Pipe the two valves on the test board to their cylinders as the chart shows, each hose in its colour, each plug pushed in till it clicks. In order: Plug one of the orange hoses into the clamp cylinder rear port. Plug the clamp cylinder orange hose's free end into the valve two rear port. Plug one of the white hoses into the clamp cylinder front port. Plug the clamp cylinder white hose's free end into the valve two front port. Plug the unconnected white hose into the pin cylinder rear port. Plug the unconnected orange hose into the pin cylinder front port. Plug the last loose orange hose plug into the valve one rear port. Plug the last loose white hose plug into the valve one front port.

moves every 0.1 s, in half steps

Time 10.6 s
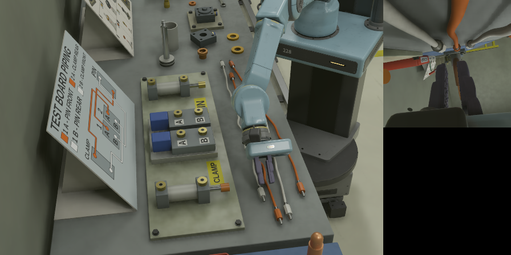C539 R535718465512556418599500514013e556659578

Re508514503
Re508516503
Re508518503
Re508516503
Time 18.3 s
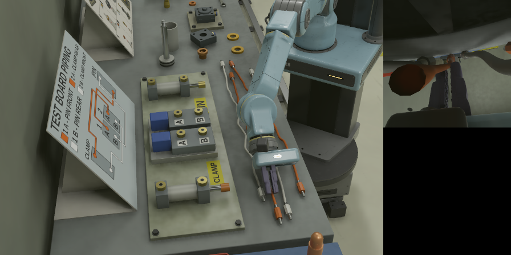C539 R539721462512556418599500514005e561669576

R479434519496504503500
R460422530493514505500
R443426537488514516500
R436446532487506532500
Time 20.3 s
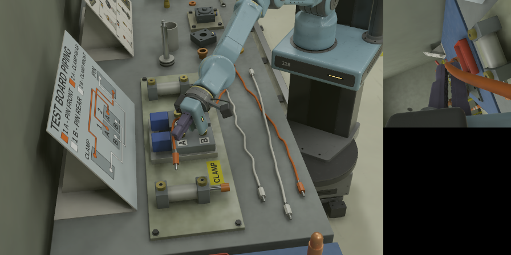C539 R484692479451531419517595526004e547657590

R481504497
R490502499500500500500
hold
hold
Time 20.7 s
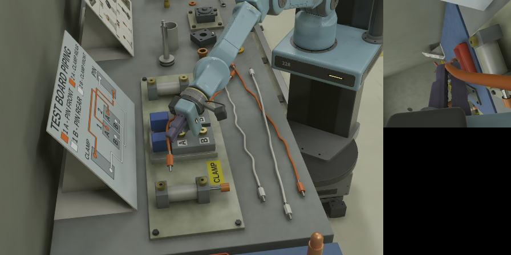C539 R481693478451531418516595527004e546659589

hold
hold
hold
hold
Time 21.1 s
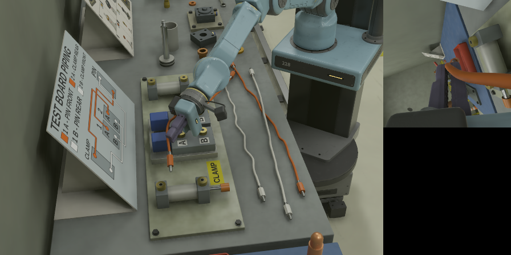C539 R481693478451531419516595527004e546659589

hold
hold
hold
R496500501505498507500
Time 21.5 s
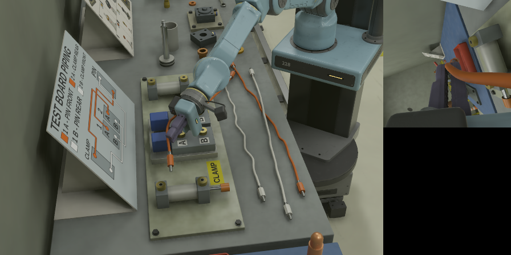C539 R481693478451531419516595527004e546659589

R492498501508494515500
R494496499513492520500
R494492499516490526500
R499490494519488530500
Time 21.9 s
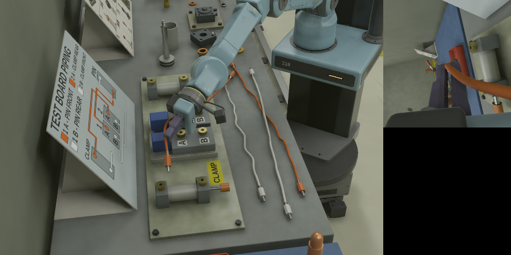C539 R480692478451531418500593536004e547660588

R495492497519490530500
R499492494517488530500
R501494494517488530500
R499494494519490530500
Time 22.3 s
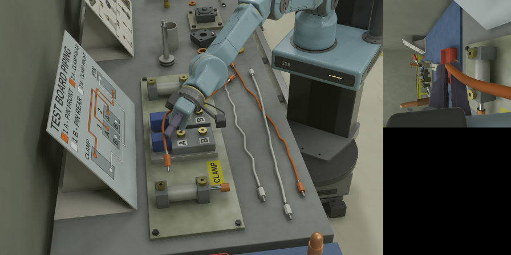C539 R479690477451531418476585547004e547662587

R503494492519490530500
R503496493519488530500
R501496494517488530500
R503496493517488530500
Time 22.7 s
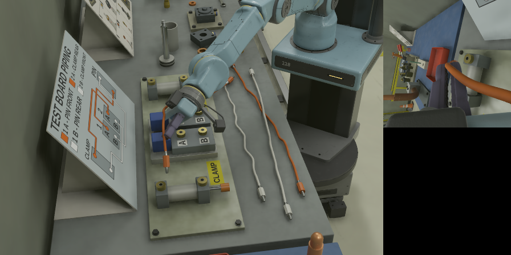C539 R480689475451531418454570554004e548663585

R505496491519490530500
R505498491519490530500
R509500491517488530500
R507502493517488530500
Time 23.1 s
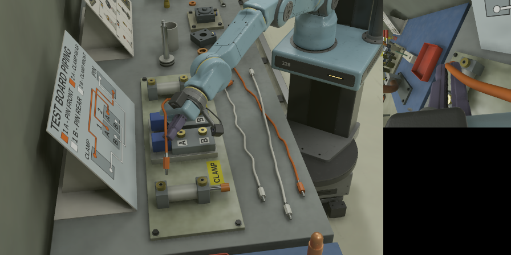C539 R481689473451531418435550558004e549665584

R507502493518490528500
R509502491518490528500
R509504493517488530500
R507504493517488530500
